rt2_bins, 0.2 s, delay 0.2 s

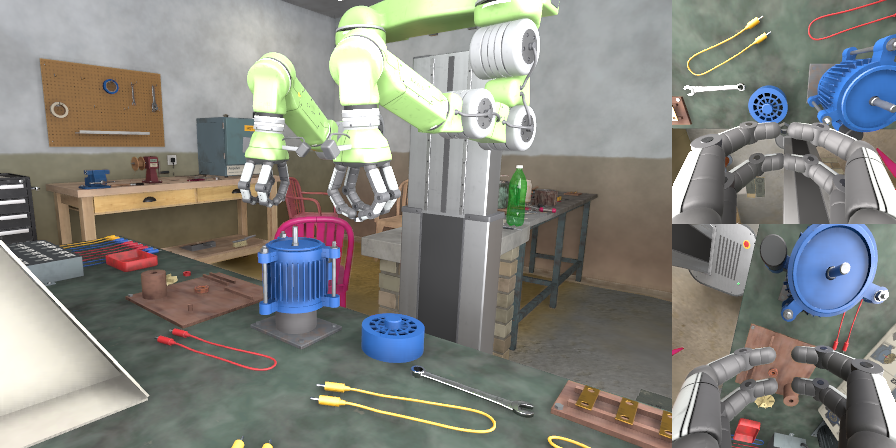R 501 -113 228, 3 -8 -100, 92 38 0, 14, tips 18 -15 130, 18 15 131, -18 15 130, -18 -15 130. L 494 138 231, -8 1 -100, -2 -100 0, 6, tips 19 11 131, 18 -11 131, -18 -6 131, -18 6 130. Base. Camera 1076 573 356, -75 -64 -18, -65 76 1

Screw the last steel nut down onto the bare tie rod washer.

0 133 93 128 127 128 138 226 128 128 128 128 128 128 128 128 128 128 128 128 124 110 113 128 128 144 255 128 128 128 128 129 127 128 128 128 128 128 128 128 128 128
